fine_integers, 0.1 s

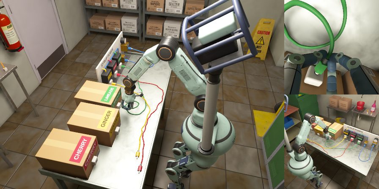R 464 43 60, 9 7 -99, -13 99 6, 3, tips 0 -18 146, 2 2 146, -7 5 143. Base. Camera -22 929 1154, 28 -67 -69, -92 -39 0
46368,4328,6044,-1946,30427,1053,347,0,-1812,14551,190,156,14601,-725,468,14333,0,0,0

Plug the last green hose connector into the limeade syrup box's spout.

47196,4446,5984,-1946,30416,1057,1215,0,147,13494,-2342,-1350,12376,1247,-664,12830,4,-11,0
